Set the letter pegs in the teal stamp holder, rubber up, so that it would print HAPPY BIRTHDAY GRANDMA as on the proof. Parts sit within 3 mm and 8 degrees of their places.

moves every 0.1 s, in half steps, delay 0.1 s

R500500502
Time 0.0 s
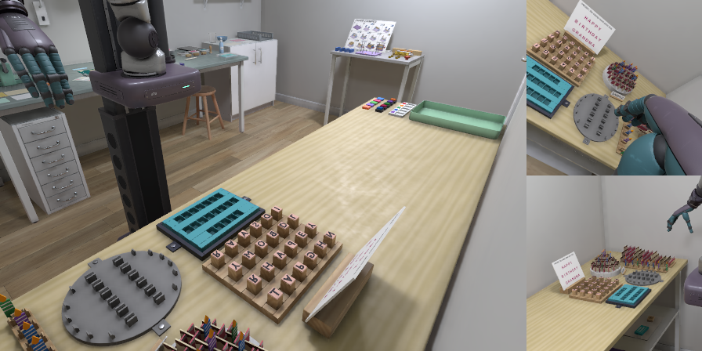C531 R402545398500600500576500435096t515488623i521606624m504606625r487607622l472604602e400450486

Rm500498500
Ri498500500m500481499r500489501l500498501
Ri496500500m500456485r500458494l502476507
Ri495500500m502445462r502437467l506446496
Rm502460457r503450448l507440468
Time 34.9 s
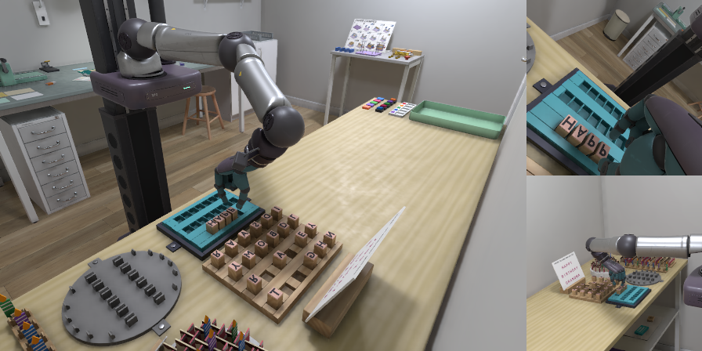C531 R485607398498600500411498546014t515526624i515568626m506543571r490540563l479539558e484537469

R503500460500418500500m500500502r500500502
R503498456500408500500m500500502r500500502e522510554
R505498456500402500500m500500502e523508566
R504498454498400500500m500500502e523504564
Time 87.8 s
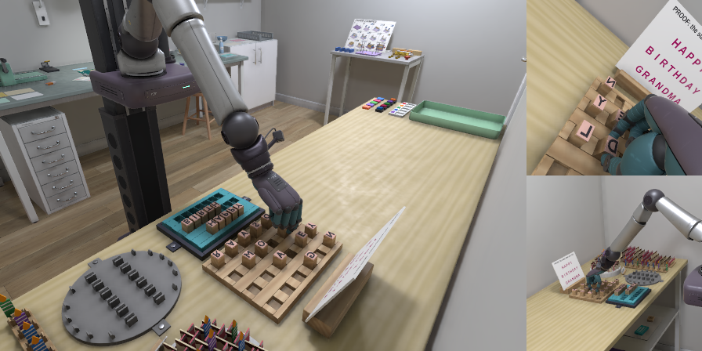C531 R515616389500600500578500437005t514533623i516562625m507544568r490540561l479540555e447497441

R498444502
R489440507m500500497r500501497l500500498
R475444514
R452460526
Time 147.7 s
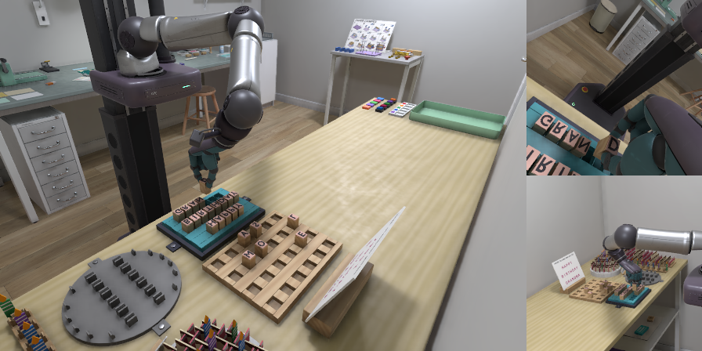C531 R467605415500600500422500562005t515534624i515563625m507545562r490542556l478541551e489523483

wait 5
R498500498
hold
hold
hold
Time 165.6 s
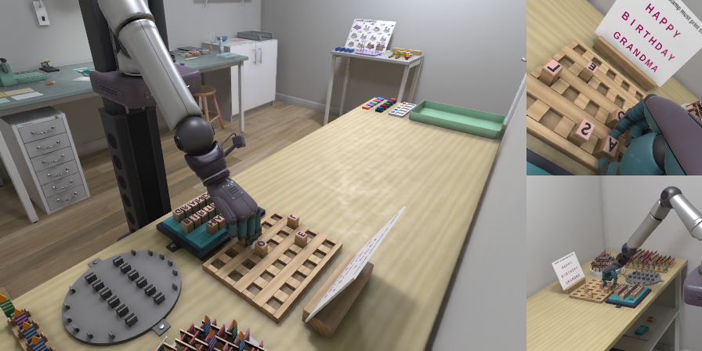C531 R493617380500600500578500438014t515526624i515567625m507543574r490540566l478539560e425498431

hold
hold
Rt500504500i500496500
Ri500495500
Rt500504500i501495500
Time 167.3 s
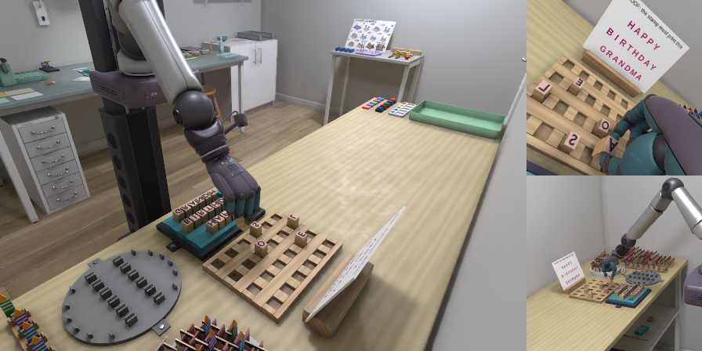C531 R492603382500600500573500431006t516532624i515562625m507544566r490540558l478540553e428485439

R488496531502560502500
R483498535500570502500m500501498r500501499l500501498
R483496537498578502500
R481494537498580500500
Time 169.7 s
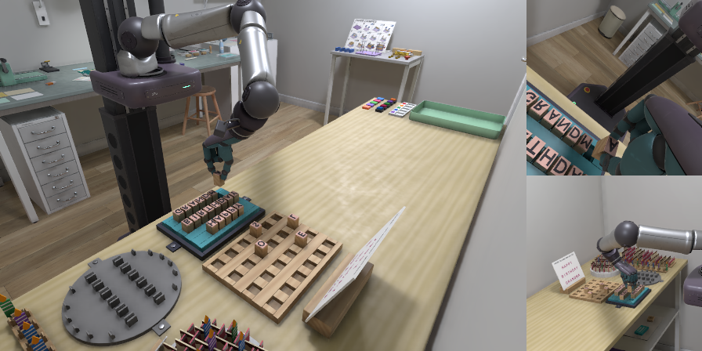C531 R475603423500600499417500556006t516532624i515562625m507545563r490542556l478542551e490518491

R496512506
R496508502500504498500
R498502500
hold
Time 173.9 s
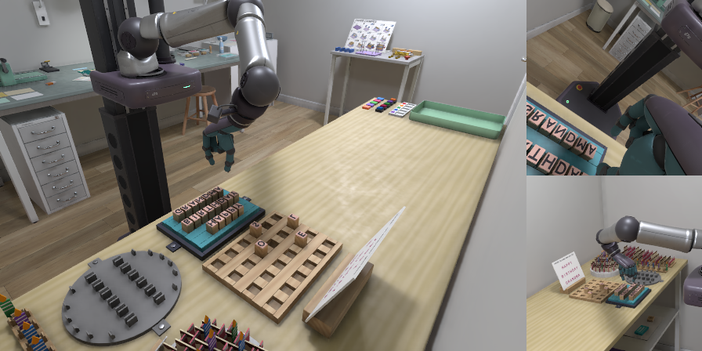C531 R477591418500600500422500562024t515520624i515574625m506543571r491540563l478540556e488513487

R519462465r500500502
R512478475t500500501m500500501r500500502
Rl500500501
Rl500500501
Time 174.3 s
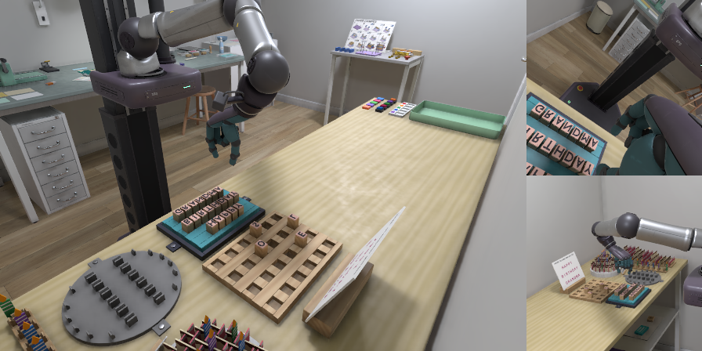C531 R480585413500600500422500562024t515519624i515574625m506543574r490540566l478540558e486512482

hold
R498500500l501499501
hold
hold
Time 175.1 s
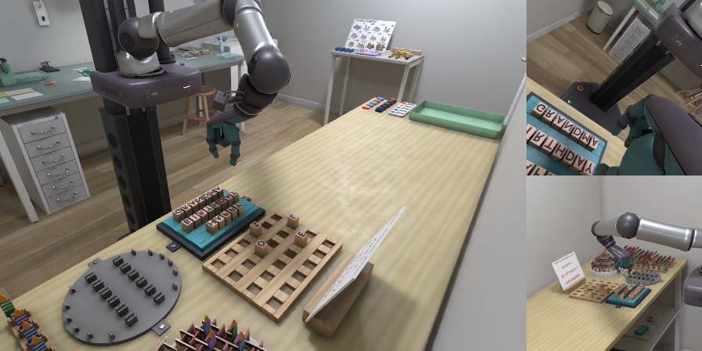C531 R480586413500600500422500562024t515520625i515574625m506543574r490540566l479539559e486513482

done
